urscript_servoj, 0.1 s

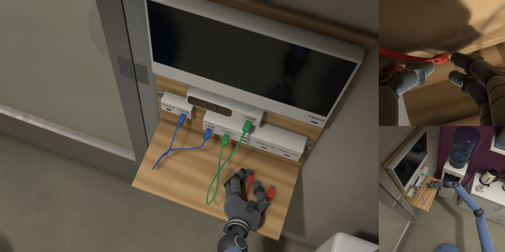R joints 78 11 -57 68 -54 -3 -1, 1029 255 25, 34 81 -47, -78 52 34, 22, tips 0 -23 176, 15 22 178, -15 22 178. Torso joints 382. Base. Camera 804 -200 1398, 4 43 -90, 100 -8 1
servoj([1.3541, 0.1960, -0.9917, 1.1954, -0.9413, -0.0554, -0.0189])
rq_move(218)
set_thumb([0.000, -0.023, 0.176])
set_index([0.015, 0.022, 0.178])
set_middle([-0.015, 0.022, 0.178])
set_torso([0.382])
set_base([0.000, 0.000, 0.0000])

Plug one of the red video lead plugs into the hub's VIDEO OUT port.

servoj([1.3533, 0.1950, -0.9916, 1.1935, -0.9434, -0.0549, -0.0160])
rq_move(232)
set_thumb([0.000, -0.019, 0.177])
set_index([0.015, 0.017, 0.178])
set_middle([-0.015, 0.017, 0.178])
set_base([0.000, 0.000, -0.0003])
